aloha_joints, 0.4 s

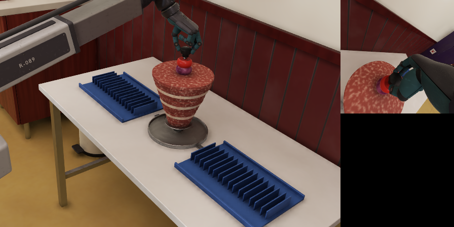R joints 14 103 232 -30 -80 54, 780 -269 352, 1 0 -100, 37 -93 0, 34, tips 17 24 121, 25 72 123, 6 73 123, -8 29 70, -16 30 60. Torso joints 632. Base. Camera -418 -869 886, 76 40 -52, 51 -86 7
[0.249, 1.797, 0.232, -0.518, -1.400, 0.936, 0.36, 0.017, 0.024, 0.121, 0.025, 0.072, 0.123, 0.006, 0.073, 0.123, -0.008, 0.029, 0.070, -0.016, 0.030, 0.060, 0.632, 0.000, 0.000, 0.000]

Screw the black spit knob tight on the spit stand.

[0.206, 1.776, 0.304, -0.668, -1.818, 1.566, 0.20, 0.018, 0.050, 0.112, 0.022, 0.054, 0.119, 0.005, 0.057, 0.117, -0.008, 0.028, 0.064, -0.016, 0.031, 0.057, 0.632, 0.000, 0.000, 0.000]
